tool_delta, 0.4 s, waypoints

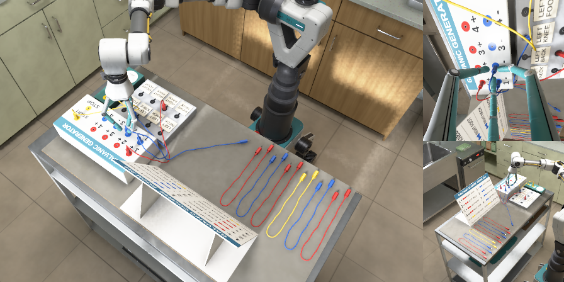R -280 1015 719, -4 98 -17, 97 8 24, 22, tips 0 -18 200, 15 9 200, -15 9 200. Base. Camera 1157, 1 84 55, 100 -1 0

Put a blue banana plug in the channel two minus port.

R500500499498505500501i500500500m499501500 B500500500
